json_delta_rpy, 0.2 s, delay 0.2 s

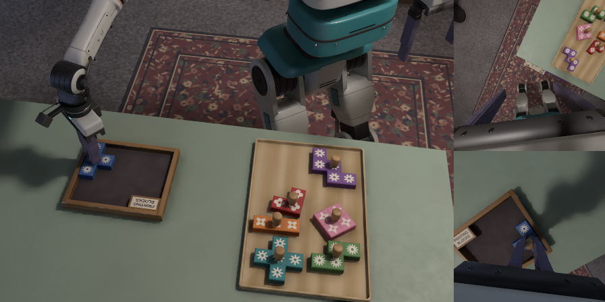R 117 -757 50, 0 1 -100, -97 -23 0, 21. L 345 14 282, 0 0 -100, 0 -100 0, 128. Base. Camera 1021 -834 1098, -57 28 -77, 44 90 0

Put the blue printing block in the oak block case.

{"right": {"position": {"x": 0.8, "y": -0.3, "z": 0.1}, "rotation": {"roll": 0.1, "pitch": -0.2, "yaw": 0.0}, "grip": 0.31}}
